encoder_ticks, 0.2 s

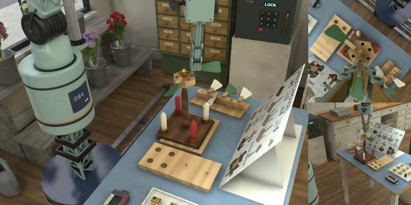R joints 0 26 104 -1 52 -30, 732 -3 1145, -3 -2 -100, -51 86 0, 11. Torso joints 157. Camera 1117 -873 1666, -44 68 -58, 86 50 -7
2046,2340,3235,2034,2635,1710,11,157

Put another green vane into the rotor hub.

2046,2341,3237,2035,2632,1710,0,157
